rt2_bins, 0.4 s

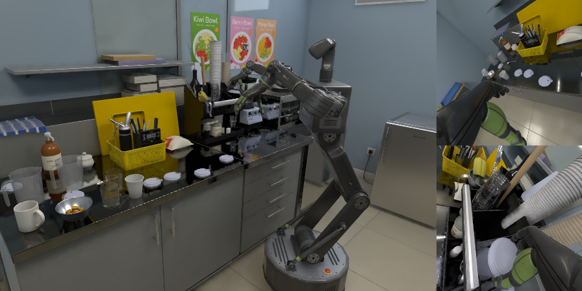R 465 -717 334, 8 -11 -99, 100 3 7, 57, tips 16 -2 124, 14 95 126, 6 45 66, -10 41 59, -22 41 54. L 427 226 390, 0 0 -100, -100 0 0, 96, tips 15 12 123, 21 -106 124, 4 -106 125, -13 -107 122, -28 -104 102. Base. Camera 553 1593 707, 1 -94 -33, -100 -2 2

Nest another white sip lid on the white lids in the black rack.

0 129 128 102 129 129 128 145 128 128 128 128 128 128 128 128 128 128 128 128 128 128 128 128 128 128 128 128 128 0 128 128 128 128 128 128 128 128 128 128 128 128 128 128 128 128 128 128
